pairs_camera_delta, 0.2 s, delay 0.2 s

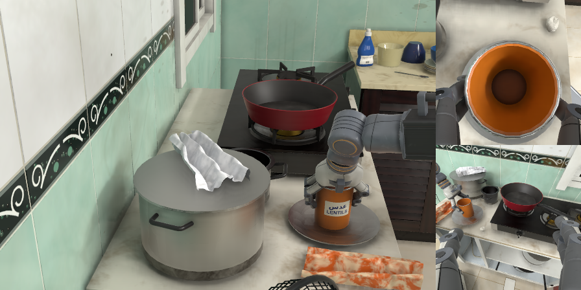R 591 -258 1330, -89 43 13, -13 -52 84, 126, tips 0 -75 146, 12 74 147, -12 74 147. L 249 119 1181, 6 57 82, 99 5 -10, 68, tips 0 46 145, 12 -39 147, -12 -39 146. Camera 668, 0 -91 -42

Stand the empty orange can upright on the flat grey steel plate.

R: position x=+0 y=+0 z=+0 | L: position x=+1 y=+10 z=+5 grip=-15 thumb thumb_x=+0 thumb_y=-25 thumb_z=-3 index index_x=+0 index_y=+19 index_z=-3 middle middle_x=+0 middle_y=+19 middle_z=-3
